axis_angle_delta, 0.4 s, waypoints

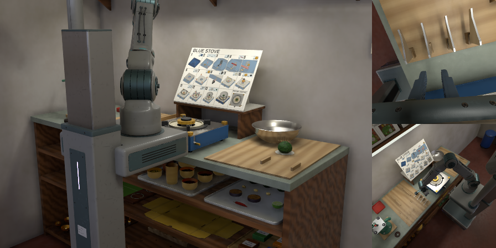R 387 373 118, 0 -3 -100, 99 -16 0, 26. Base. Camera -896 -1044 508, 73 64 -23, 66 -75 0

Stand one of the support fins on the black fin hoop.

position: -4.6 2.9 -1.5; rotation: -0.05 0.05 1.00 9.1
